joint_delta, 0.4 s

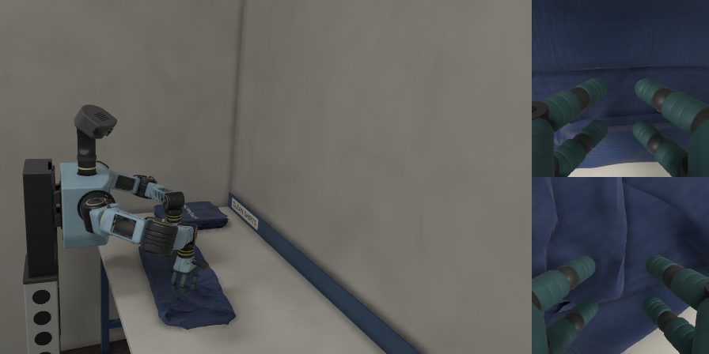R joints 100 63 -119 128 -99 72 20, 365 -224 866, 0 -1 -100, -71 -71 0, 36, tips 18 -26 131, 19 26 131, -19 26 131, -19 -26 131. L joints 67 25 -78 112 -109 99 170, 378 29 899, 0 0 -100, 5 100 0, 20, tips 19 18 131, 19 -18 131, -19 -18 131, -19 18 131. Torso joints 689. Base. Camera -43 -1719 1750, 41 87 -27, 91 -40 9

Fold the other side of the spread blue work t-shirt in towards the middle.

R464475488473469468491499t500500500i500500500m500500500r500500500 L501507503503504504503500t500499500i500500500m500500500r500500500 B500500500
